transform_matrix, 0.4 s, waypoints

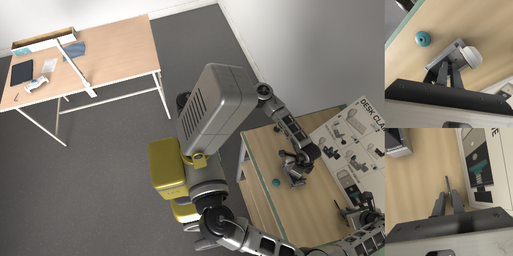R 572 -247 62, -2 42 -91, 100 4 0, 17. L 447 -47 61, 0 0 -100, 77 64 0, 8. Base. Camera 42 -331 1106, 0 52 -86, 97 -20 -11
right matrix: -0.041 0.999 -0.016 0.572 0.905 0.043 0.423 -0.247 0.423 0.003 -0.906 0.062; gripper: 0.017
left matrix: -0.642 0.767 -0.004 0.447 0.767 0.642 -0.001 -0.047 0.002 -0.004 -1.000 0.061; gripper: 0.008
base: 0.000 0.000 0.000

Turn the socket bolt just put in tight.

right matrix: -0.042 0.999 -0.018 0.572 0.905 0.046 0.422 -0.246 0.422 0.001 -0.906 0.062
left matrix: -0.903 0.429 -0.003 0.447 0.429 0.903 -0.003 -0.047 0.001 -0.004 -1.000 0.060; gripper: 0.023
base: 0.000 0.000 0.001
